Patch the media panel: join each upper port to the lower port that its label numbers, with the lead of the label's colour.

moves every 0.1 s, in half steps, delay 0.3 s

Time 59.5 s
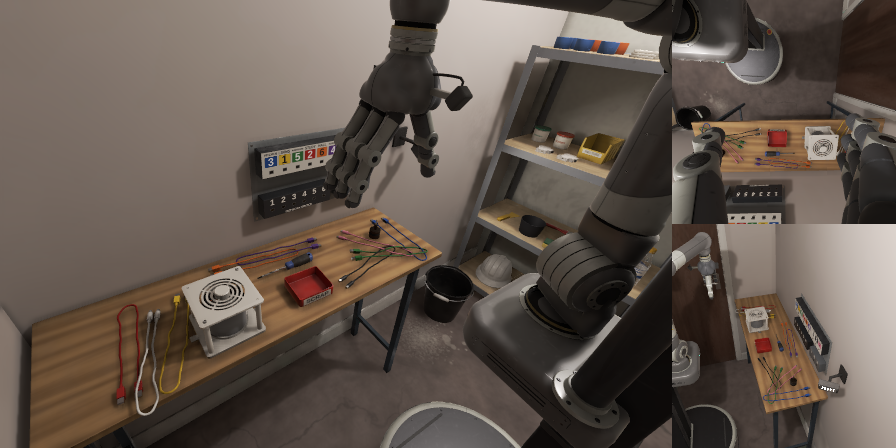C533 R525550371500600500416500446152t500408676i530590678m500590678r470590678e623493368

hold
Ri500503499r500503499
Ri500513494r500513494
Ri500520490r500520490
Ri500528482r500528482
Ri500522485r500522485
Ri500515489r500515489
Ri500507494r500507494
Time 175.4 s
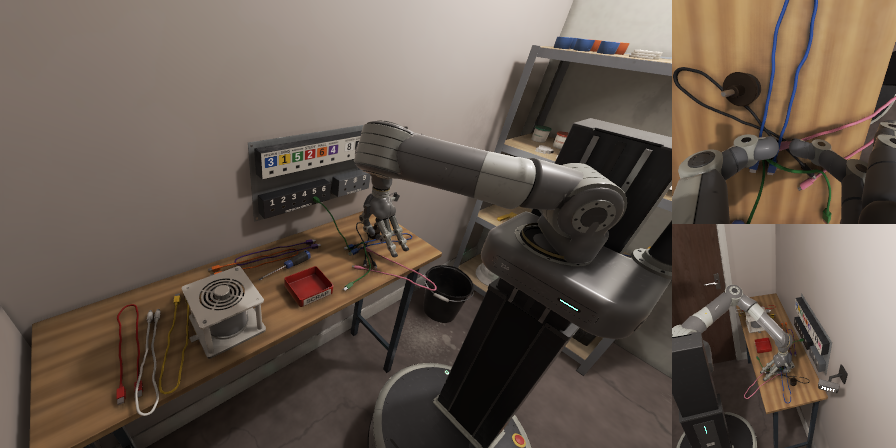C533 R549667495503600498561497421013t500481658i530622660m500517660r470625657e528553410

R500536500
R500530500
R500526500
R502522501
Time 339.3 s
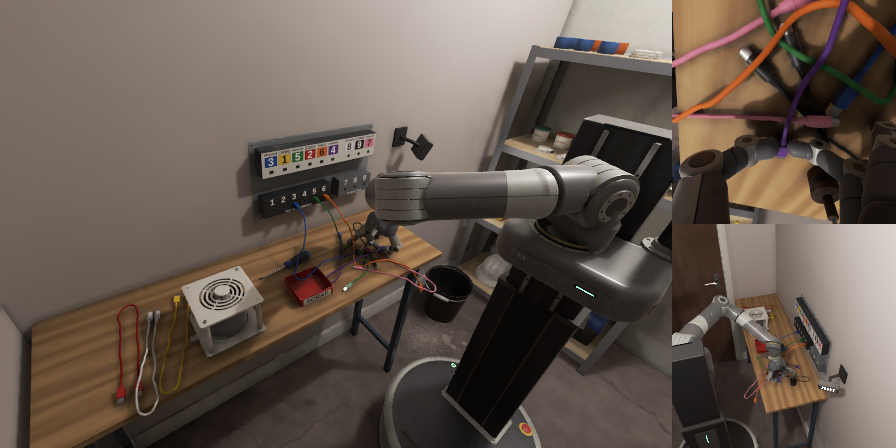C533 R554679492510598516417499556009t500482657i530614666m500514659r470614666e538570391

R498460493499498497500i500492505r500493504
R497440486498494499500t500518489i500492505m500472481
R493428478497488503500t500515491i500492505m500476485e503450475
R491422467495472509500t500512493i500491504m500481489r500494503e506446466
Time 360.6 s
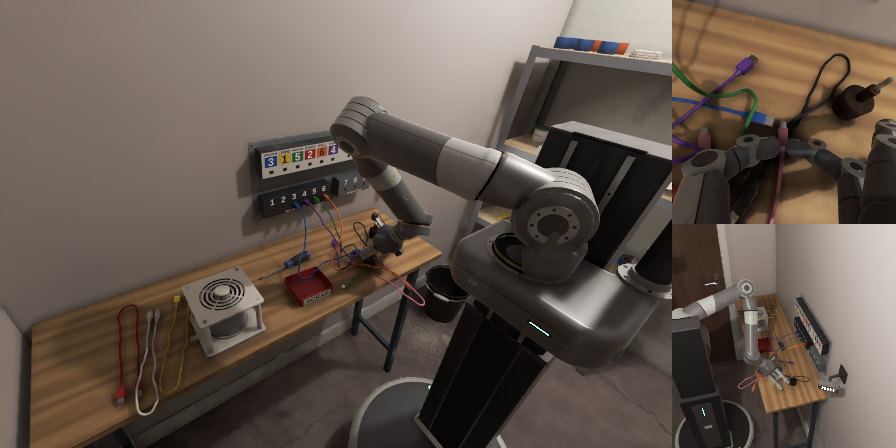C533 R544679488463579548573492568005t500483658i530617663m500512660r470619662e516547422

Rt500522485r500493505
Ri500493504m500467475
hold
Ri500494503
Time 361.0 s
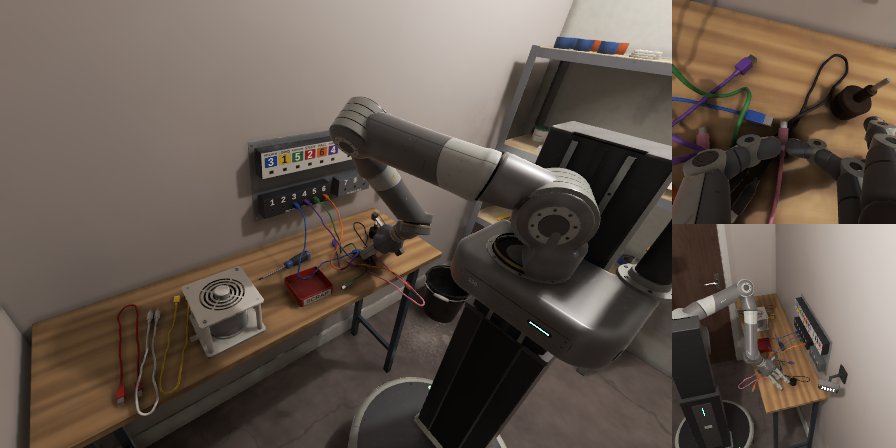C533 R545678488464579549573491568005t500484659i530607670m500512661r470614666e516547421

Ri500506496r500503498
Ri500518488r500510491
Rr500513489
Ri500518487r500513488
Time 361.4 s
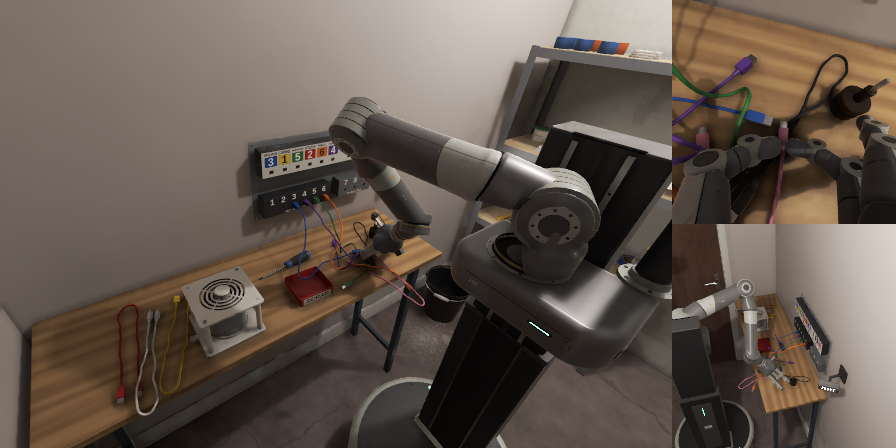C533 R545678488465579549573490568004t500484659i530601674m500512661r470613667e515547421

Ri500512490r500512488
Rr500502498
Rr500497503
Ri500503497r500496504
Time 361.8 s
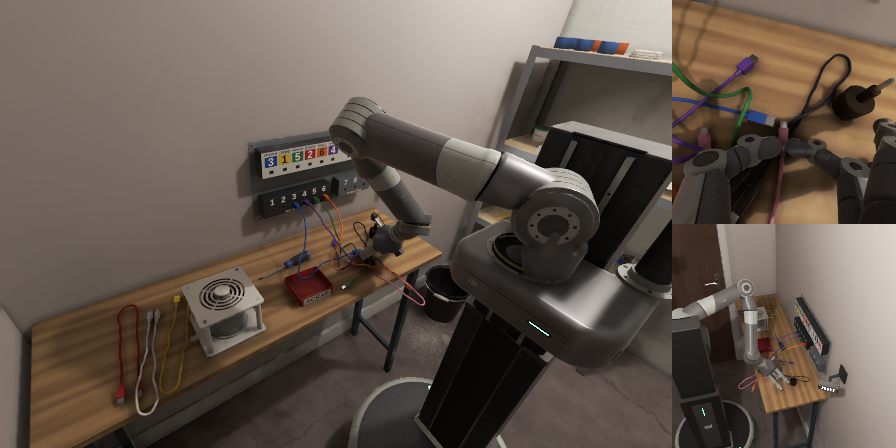C533 R544679488464579549573492568004t500484659i530619662m500512661r470623659e516547422

hold
hold
Re504494506
Re519480524
Re531468537
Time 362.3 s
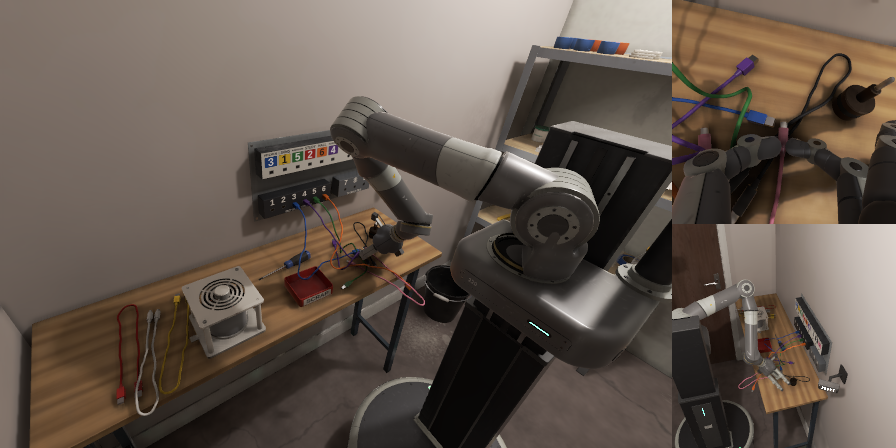C533 R544679488463579548573492568004t500484659i530623658m500512661r470622660e516547422

Re538464542
Re542466543
Re542468541
Re545470540
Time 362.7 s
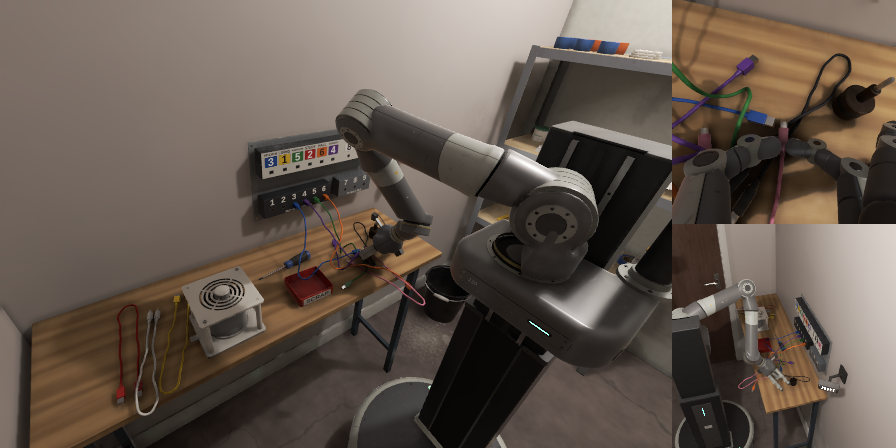C533 R544679488463579548573492568004t500484659i530624658m500512661r470621660e520543427

Re543474535
hold
Re510494508
hold
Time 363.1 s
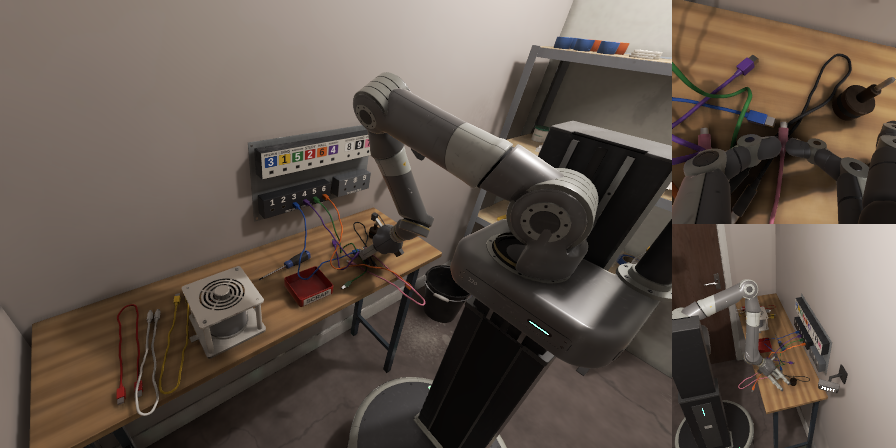C533 R544679488463579549573492568004t500484659i530624658m500512661r470621660e529536436

hold
R508480495
R518458492
R520438497501502498500
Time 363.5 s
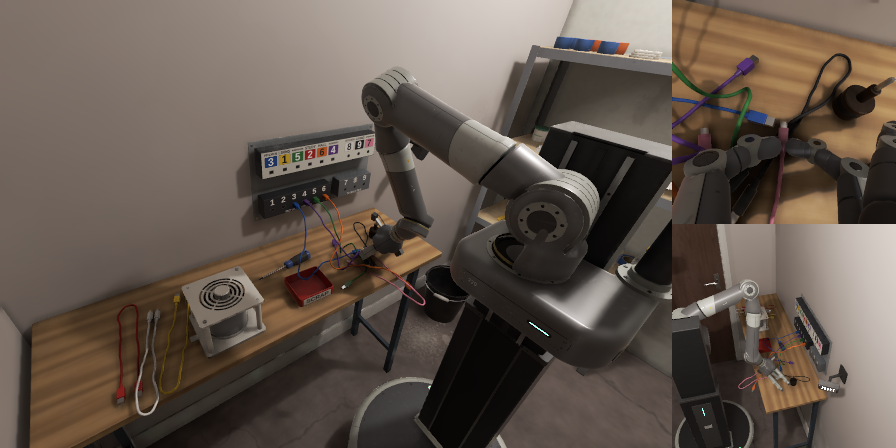C533 R544679488463579548573492568004t500484659i530624658m500512661r470621660e533533438

R512426509502504494500
R491416529504506489500e491418437
R478410547504510482500e487418420
R474406554504510482500e501416423
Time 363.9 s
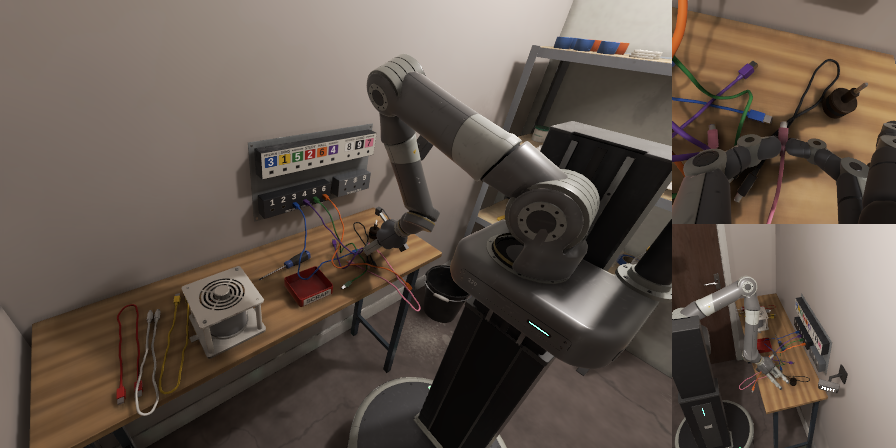C533 R547670487464579549573492568004t500484659i530624658m500512661r470621660e535525436

R475404557503508486500e517424438
R468418565502508488500e523442460
R456438573503506491500
R448466577502504494500
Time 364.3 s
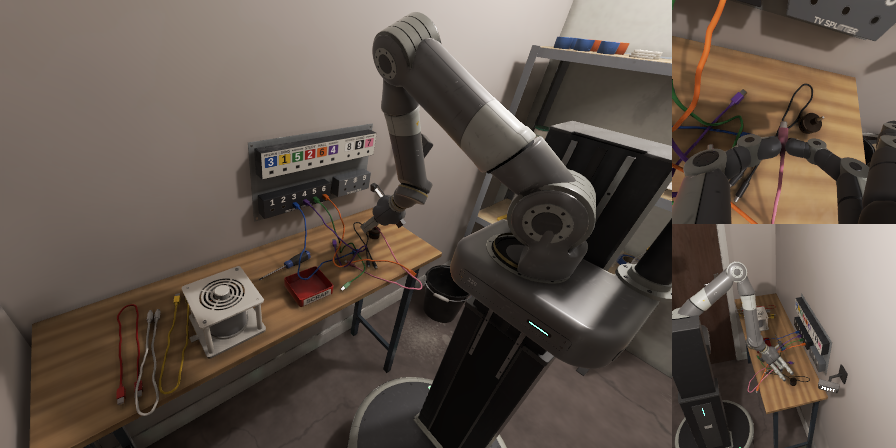C533 R544651495475581553576482563004t500484659i530624658m500512661r470621660e535507422

R452490572501502496500
R462508556
R472516536
R485512518
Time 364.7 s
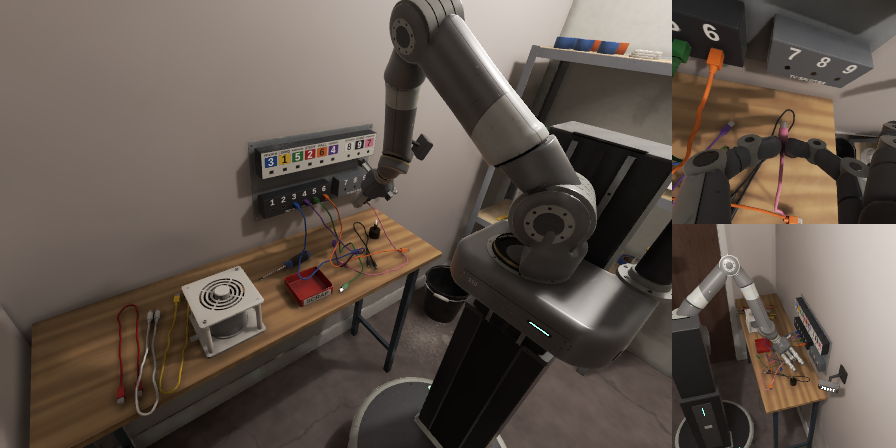C533 R535637511483582555577476559004t500484659i530624658m500512661r470621660e540498419

R494504504
hold
R501500498
hold
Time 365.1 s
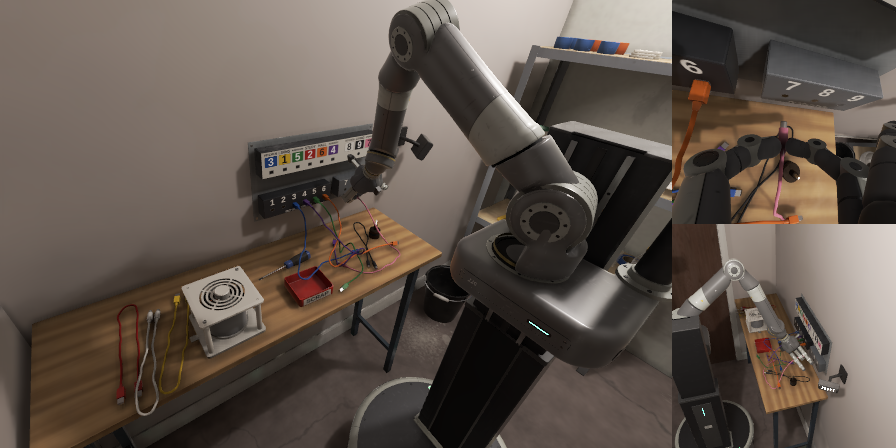C533 R529640520484582555577475559004t500484659i530624658m500512661r470621660e541502424

hold
R492500510501500496500
R481500523503500491500
R478500526503502491500
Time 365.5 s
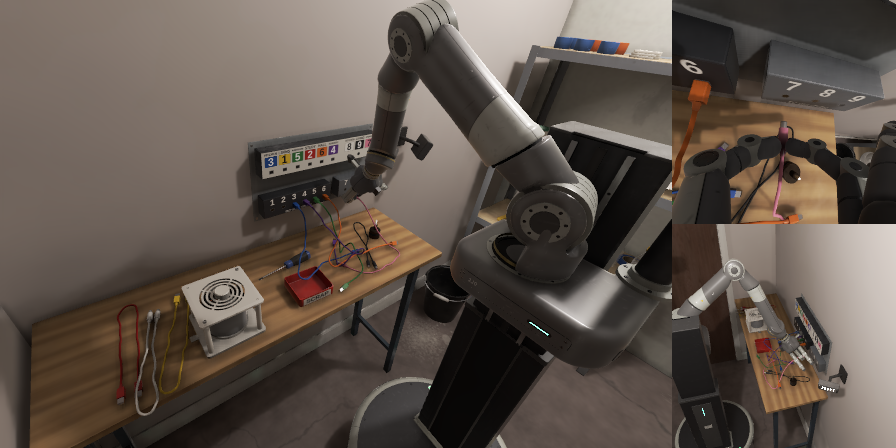C533 R529640520484582556577475559004t500484659i530624658m500512661r470621660e540503424

R481500523
R487498519503500499500
R492498516
R489498513
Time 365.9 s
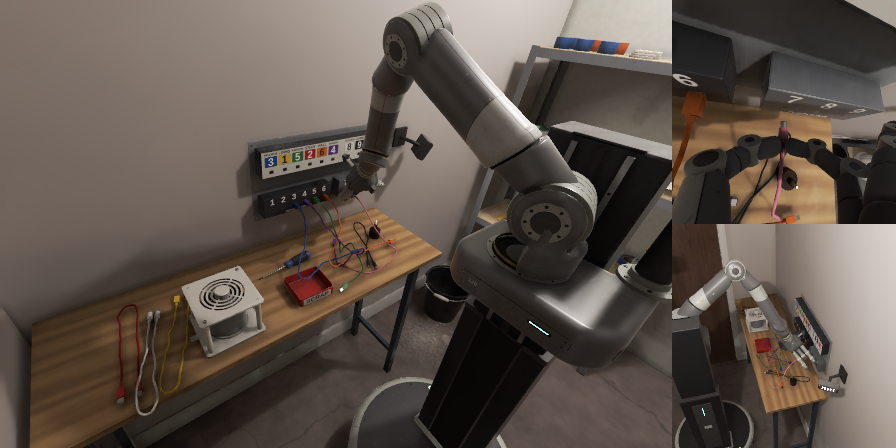C533 R526640524488581557576470558004t500484659i530624658m500512661r470621660e538505424

R491500512
R495500507
hold
hold
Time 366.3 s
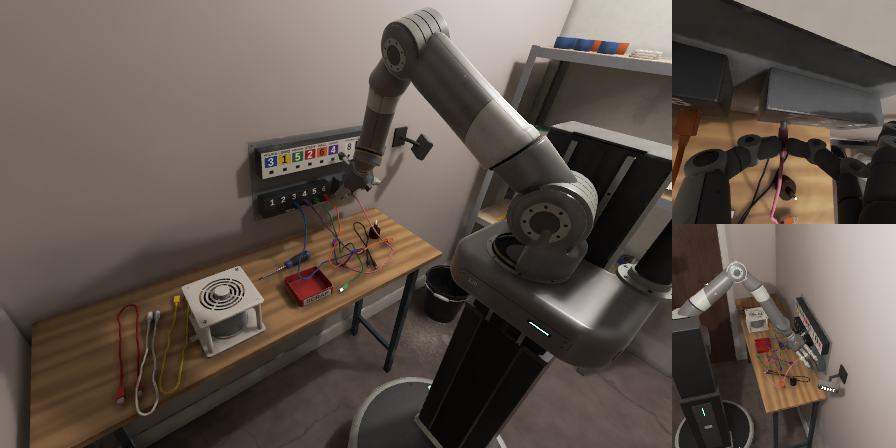C533 R523640528489581558576469558004t500484659i530624658m500512661r470621660e538507426

hold
hold
hold
hold
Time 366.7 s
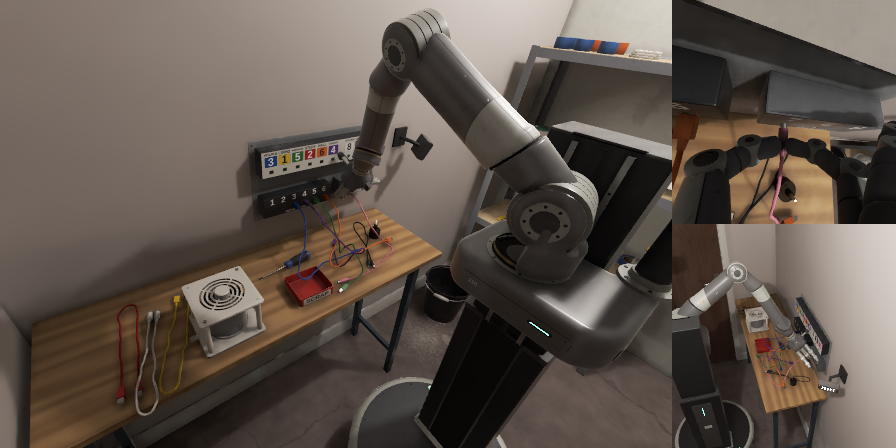C533 R523640528489581558576469558004t500484659i530624657m500512661r470621660e538507426

hold
R495502507
R495504509
hold
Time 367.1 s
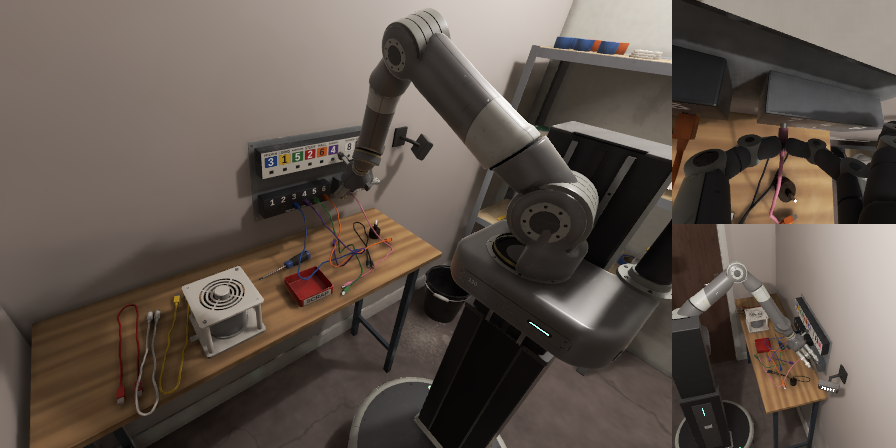C533 R523640528489581558576469558004t500484659i530624657m500512661r470621660e538507426

hold
hold
hold
hold
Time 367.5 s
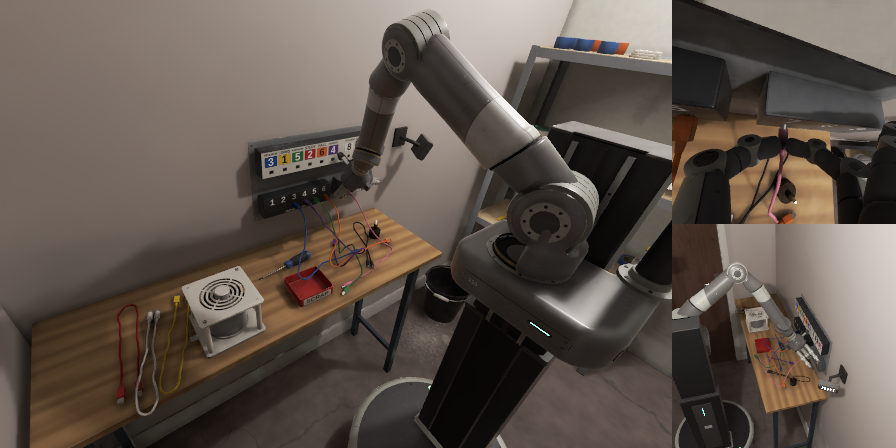C533 R523640528489581558576469558004t500484659i530624657m500512661r470621660e538507427

R499500504t500520486m500470478
R499500502502500501500t500509495i500501499m500485492
R500504500504502501500t500499500i500501500m500499500
R499506502508502503500t500498500m500502500e452528469
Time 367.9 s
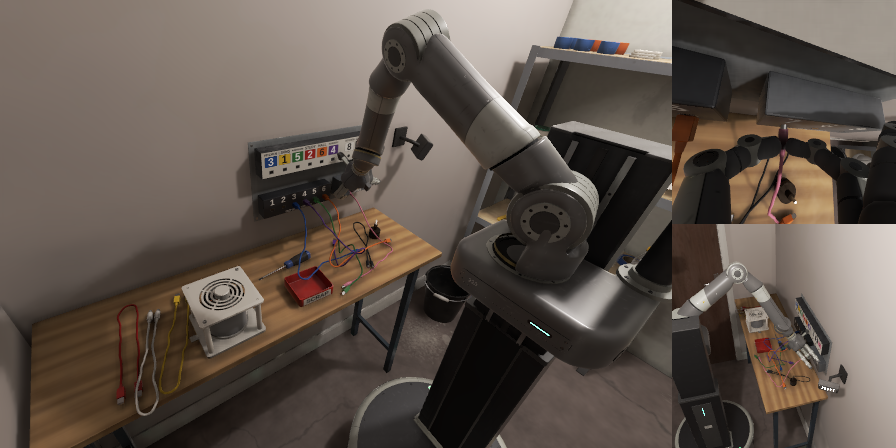C533 R523640528489581558576469558004t500484659i530624657m500512661r470621660e538508427

R500508500510502502500t500497500m500503500e442538461
R501506498513502500500t500495500i500501500m500505500e444538460
R505504498512502502500t500493500m500508500r500501499
R504502500512502502500t500496499m500507499r500502498
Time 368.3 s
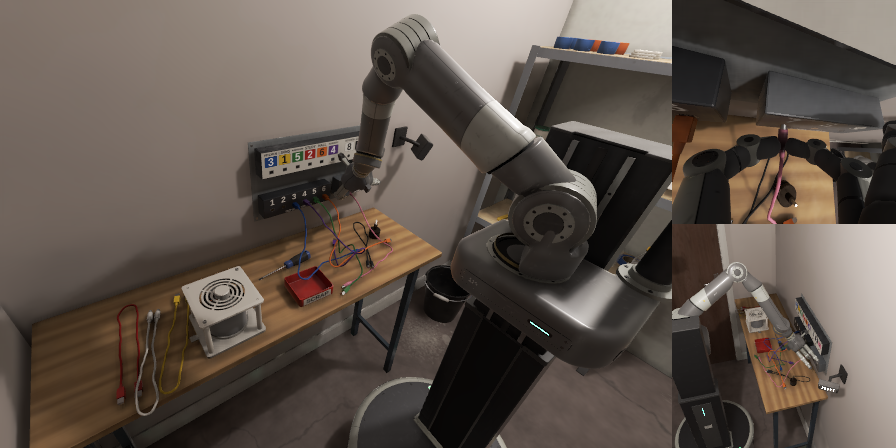C533 R523641529488578561576468556006t500483659i530624658m500512661r470621660e533510423

R503500499t500499499m500504499r500503497
Rm500500499
Rm500499500r500502498
hold
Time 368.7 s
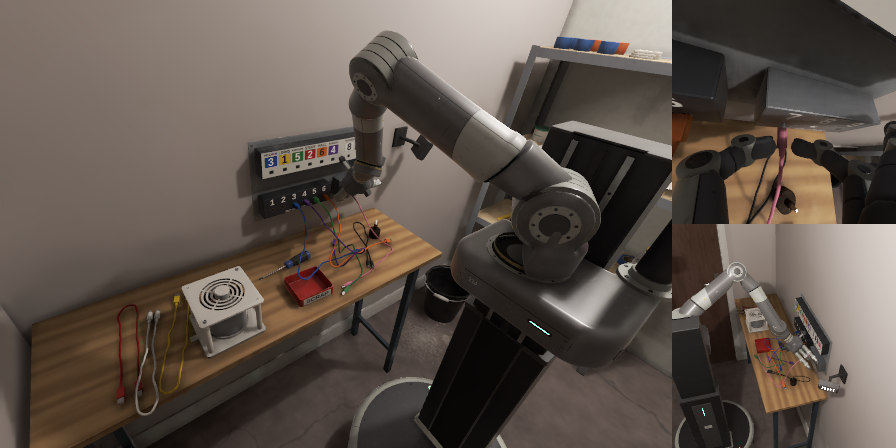C533 R524641528488573567577465552019t500478659i530624657m500520660r470622659e523517416

hold
R500502500503500503500
R500502500507500505500e478526483
R500502500509498505500e475532480
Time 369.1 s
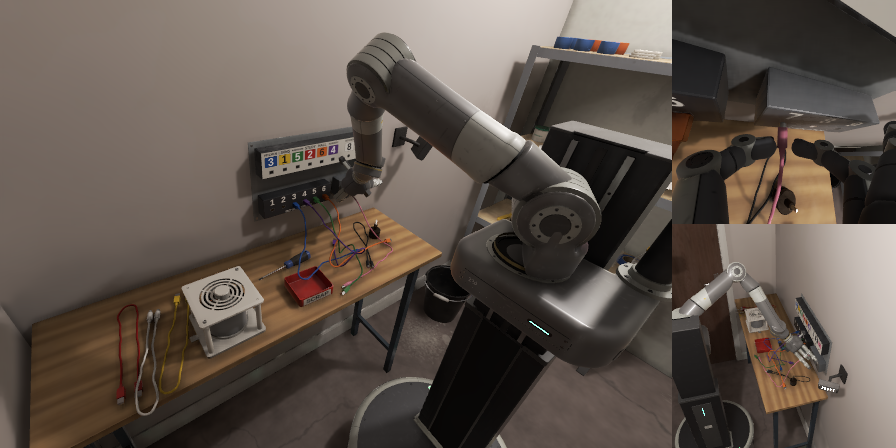C533 R524641528488573568578464552018t500478658i530624657m500519660r470624657e522518415

R500502500509498505500
R504504501508498507500
R500502500508498507500
R500502500509498505500
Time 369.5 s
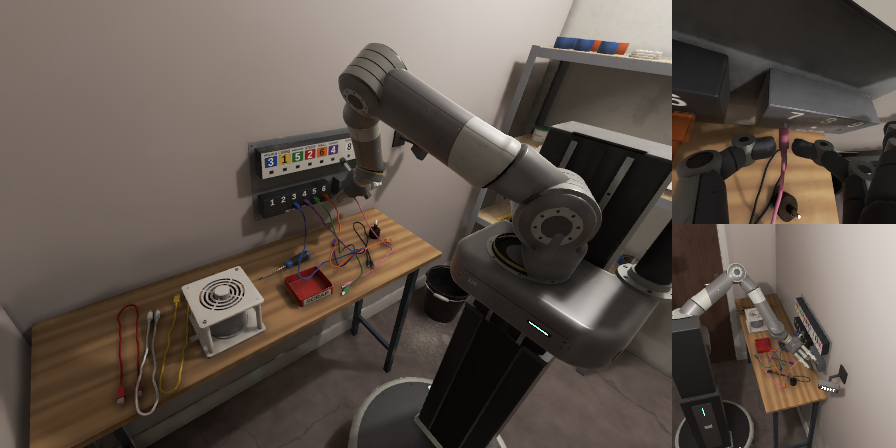C533 R523642528485569571578464551018t500478658i530624657m500519660r470624657e519522413

R501502498509498505500
hold
hold
hold
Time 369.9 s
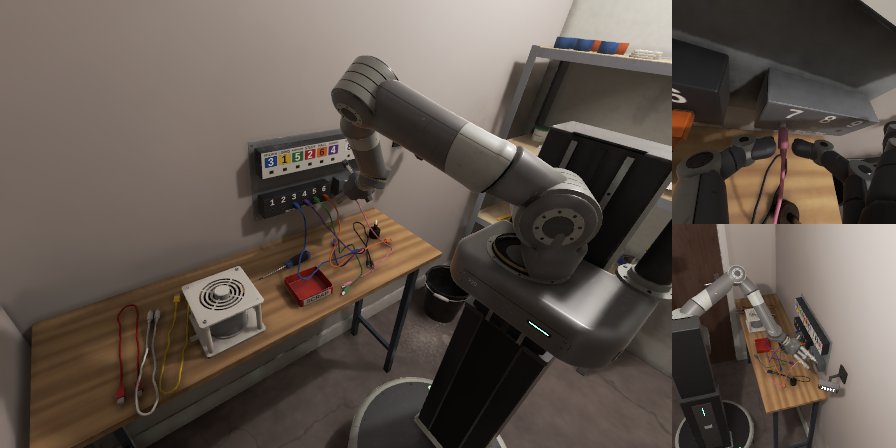C533 R523642529481564575579465550018t500478658i530624657m500519660r470624657e516527411

hold
Rt500505500m500495500
hold
Rm500495500
Rt500499500m500495500
Rt500502498m500494497r500499501
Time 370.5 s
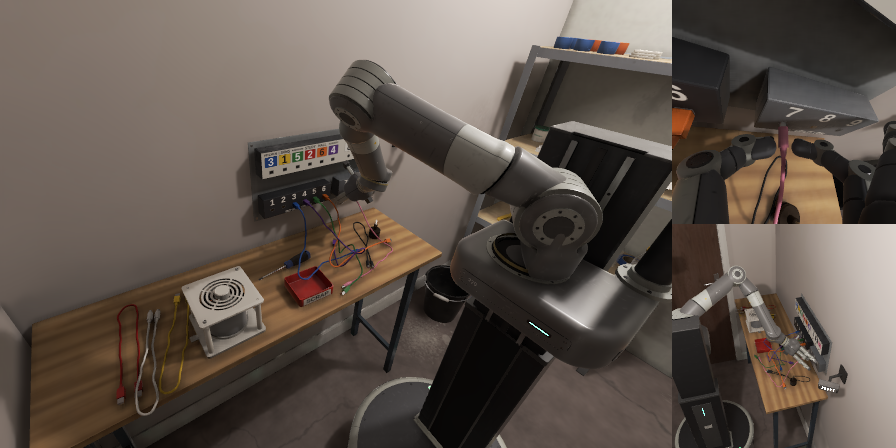C533 R524642529480562576579465550016t500479658i530624657m500519660r470624657e515529410

Rt500510493i500494505m500483489r500494505
Rt500518489i500493506m500474481r500493506
R500500500t500519488i500492506m500472480r500492506
Rt500519488i500492506m500471480r500492506
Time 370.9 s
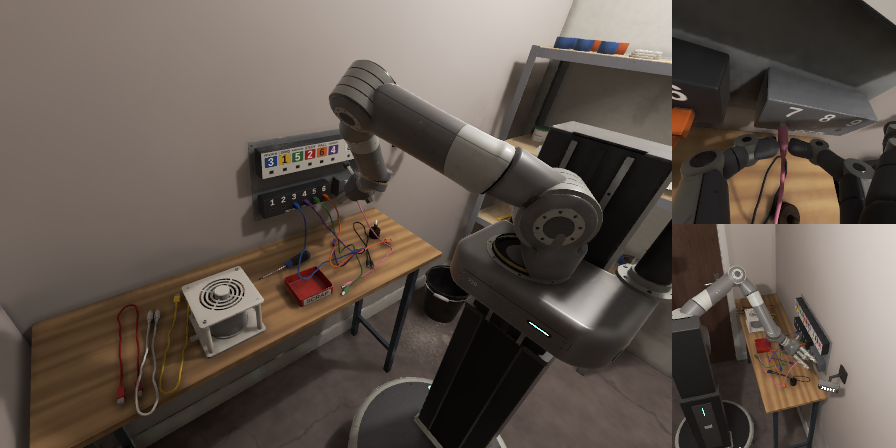C533 R524642529480562576579465550010t500481658i530624657m500514660r470624657e515529410

Rt500519489i500492506r500492506
Ri500492505r500492505
Ri500492505r500492505
Ri500492505r500492505
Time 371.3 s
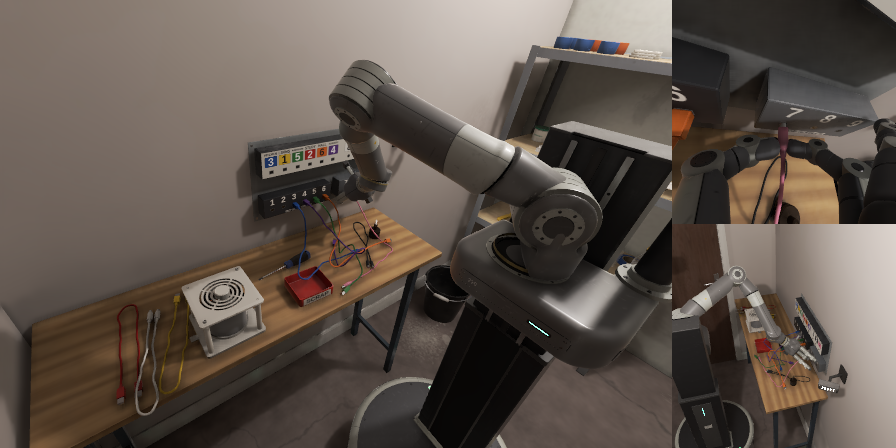C533 R523642529480562575579465550006t500484657i530616664m500512658r470616664e515529410

Ri500492505r500492505
Ri500508495r500508495
Ri500518487r500518487
hold
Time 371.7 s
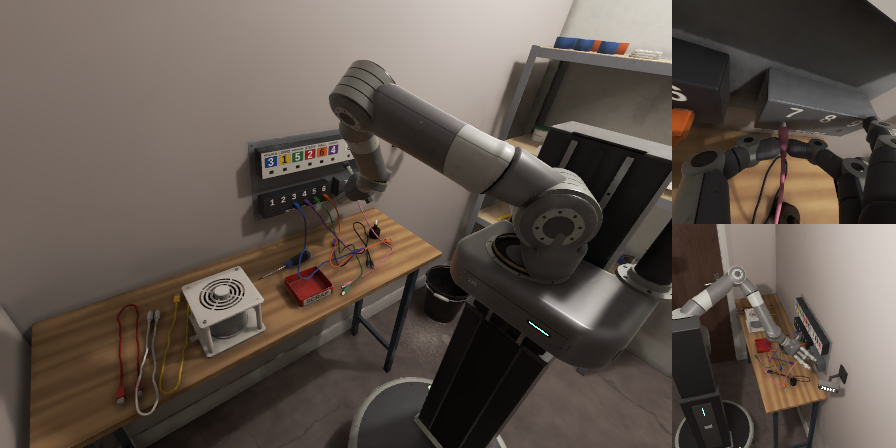C533 R523642529480562575579465550005t500484657i530607670m500513659r470606670e515529410

Ri500516487r500515488
Ri500507493
Ri500503497
Ri500499500
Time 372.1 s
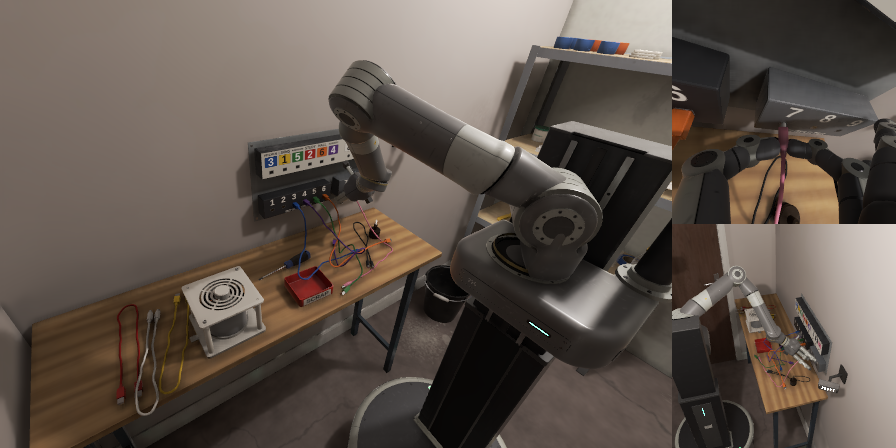C533 R523642529480562576579465550005t500484657i530620661m500513659r470618662e515529410

Ri500499501
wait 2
R499500502498500499500
R496498505495502496500
R492498510491502495500
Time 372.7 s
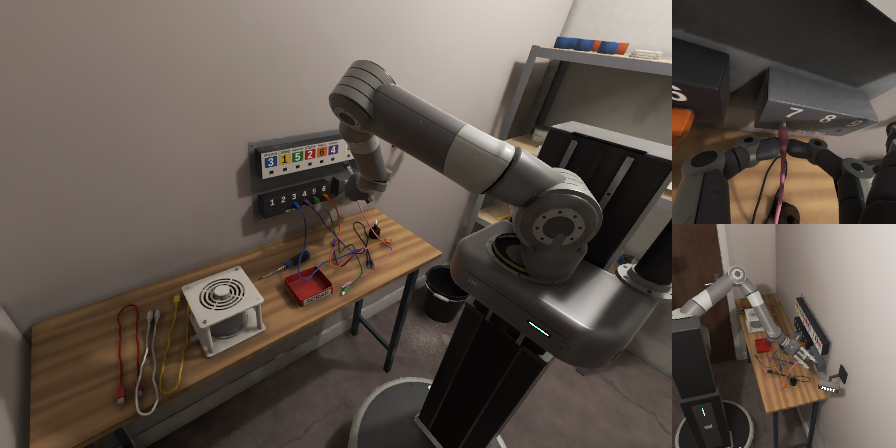C533 R523642529480562575579465550005t500484657i530626656m500513659r470626656e515529410

R488498515490502492500
R487498517488502491500
R487498519488502491500
R487500519488502491500
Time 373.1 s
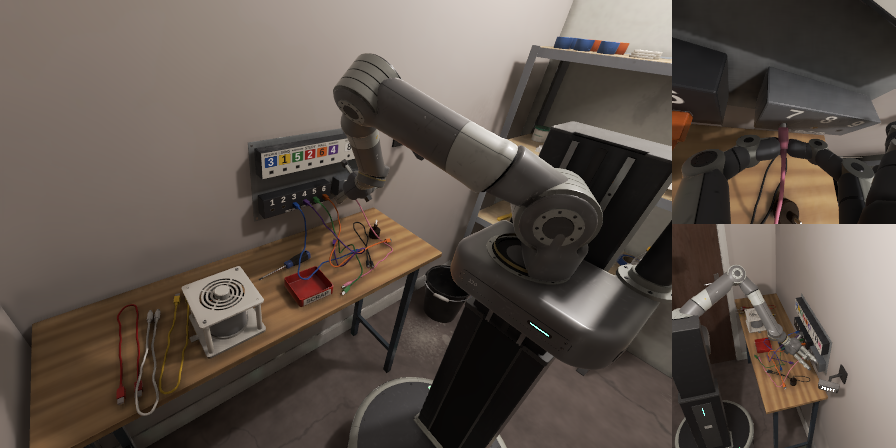C533 R523642529483567573579465550005t500484656i530626656m500513658r470626656e517526412

R487500517489502494500
R489502517498500499500
R489502517505498504500e483522494
Re485522494
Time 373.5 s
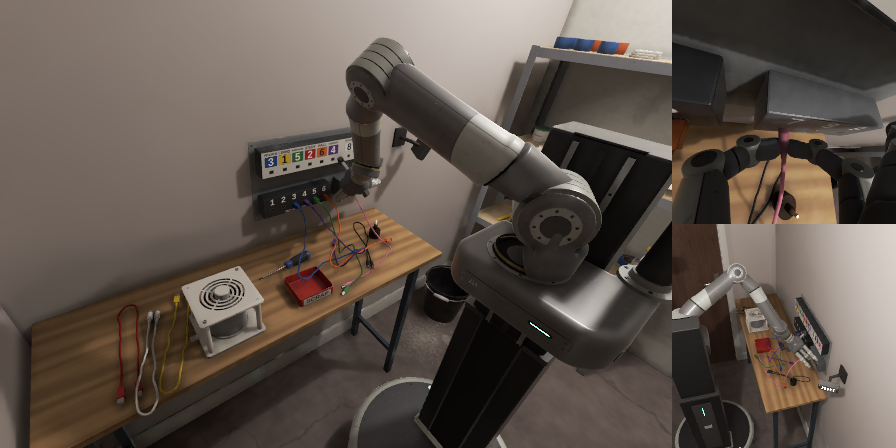C533 R523642530489573567578464552005t500484656i530626656m500513658r470626656e522520416

R489502517501500503500
hold
hold
R495500509t500514493m500477487
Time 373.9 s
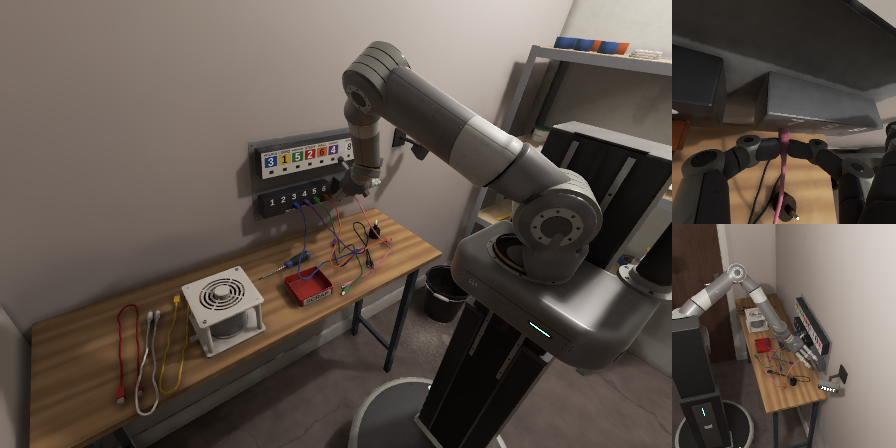C533 R523642530488572568578464552005t500484656i530626656m500513658r470626656e521522415

R497496501t500505498m500491496
R500496500t500499500m500499500
Rt500498499m500501499
R496490499t500497499m500502499
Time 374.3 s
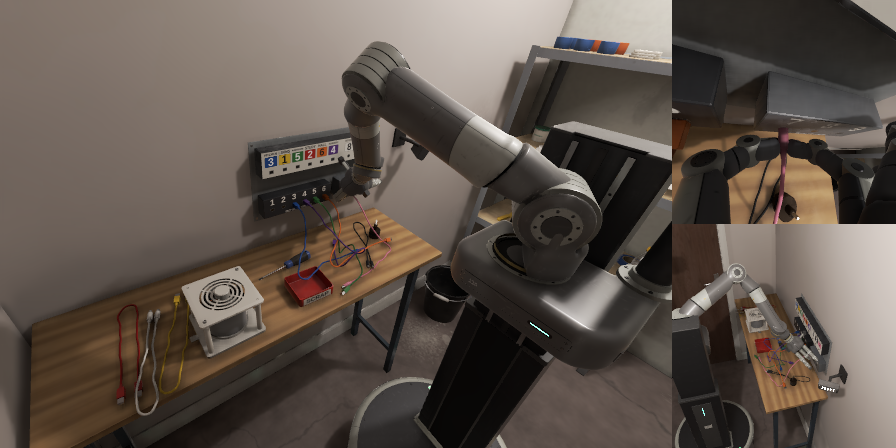C533 R523642530487572569578465552005t500484656i530626656m500513658r470626656e520522415

R494480493t500497499m500502499
R500472477
R509468463t500499501m500504501r500499501
R518464456t500499501
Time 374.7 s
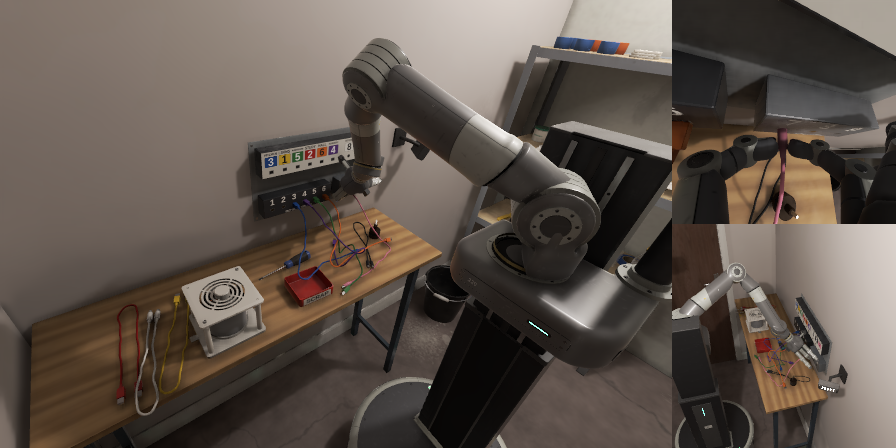C533 R522640530487572569578465552011t500481656i530626656m500515658r470626656e521520414

R524466451t500499502i500499501m500503502
R525470456m500502501
R518476464
R509486480
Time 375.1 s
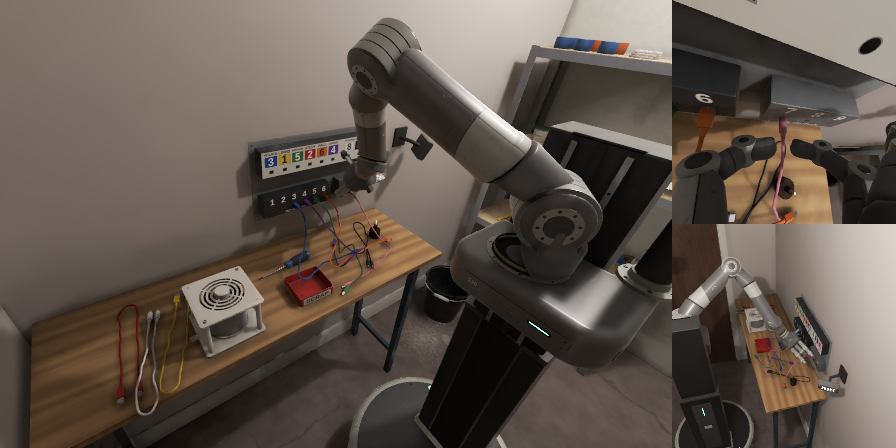C533 R525633521487572569578465552016t500479656i530626656m500518659r470625656e522513408

hold
R500500500
hold
R500500494t500501500
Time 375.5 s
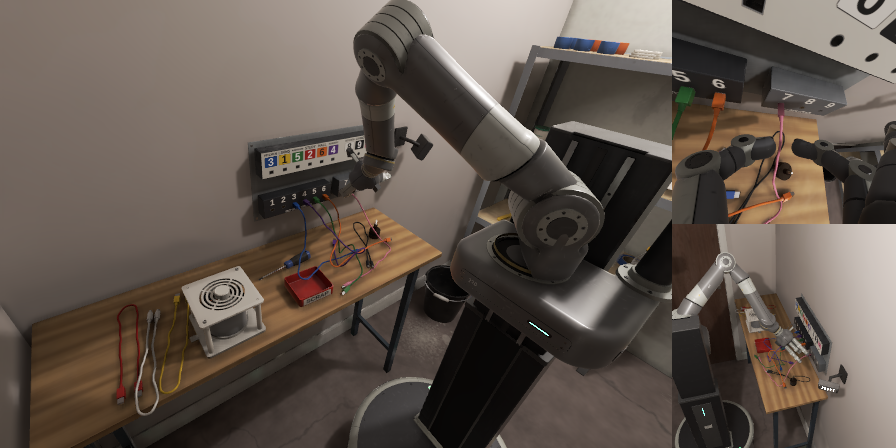C533 R528628515487572569578465552018t500478658i530625657m500519660r470625656e524506402

R496500471493502508500
R487502448485506518500
R459504444476508530500e563440525
R426506451469510538500e580442549
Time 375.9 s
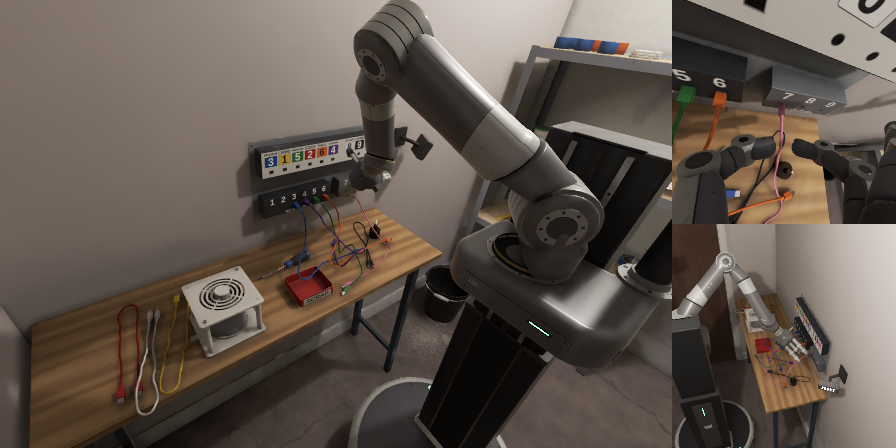C533 R528628513487572568578466552018t500478658i530625657m500519660r470625656e524506401

R416508484471508532500e572466565
R422512520478506524500e550496572
R441520534488502515500e531514567
R465526532e517522553
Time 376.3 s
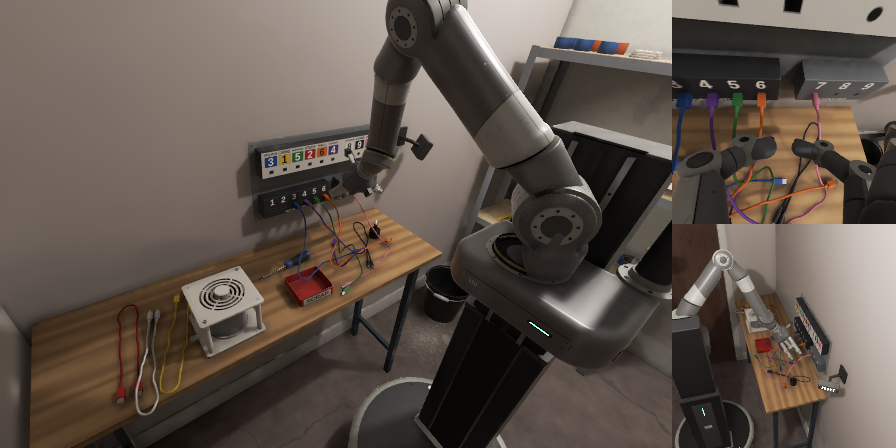C533 R516630502474579556587494550017t500479658i530625657m500519660r470625656e536495406

R483528523e507524539
R490526516e497522526
R496526511
R497526508
